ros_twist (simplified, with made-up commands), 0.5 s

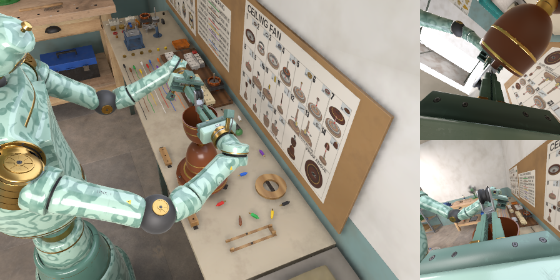R 555 -30 373, -8 100 2, 100 8 -1, 10. L 554 37 369, 0 -100 1, 91 -1 -40, 2. Base. Camera 250 -867 1103, 26 67 -70, 93 -37 -1

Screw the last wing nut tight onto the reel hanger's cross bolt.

right_twist: {linear: {x: 0.000, y: 0.000, z: 0.000}, angular: {x: 0.00, y: 0.00, z: 0.00}}
right_gripper: {position: 0.000}
left_twist: {linear: {x: -0.003, y: -0.001, z: -0.001}, angular: {x: -0.01, y: -2.07, z: 0.01}}
left_gripper: {position: 0.000}
cmd_vel: {linear: {x: 0.000, y: 0.000}, angular: {z: 0.000}}
